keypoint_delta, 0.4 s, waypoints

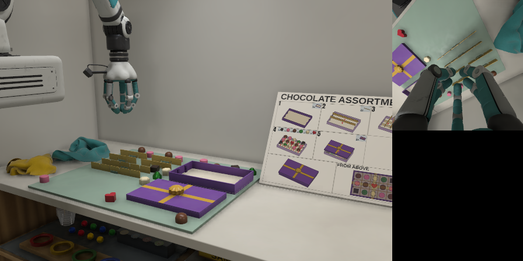R -243 182 1183, 0 100 -1, 52 1 86, 24, tips 0 -20 147, 19 -6 147, 12 16 147, -12 16 147, -19 -6 147. Base. Camera 401, 0 21 98, 100 1 0

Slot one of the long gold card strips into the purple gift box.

R502499498497500496501500503t500500500i500500500m500500500r500500500l500500500 B505514500
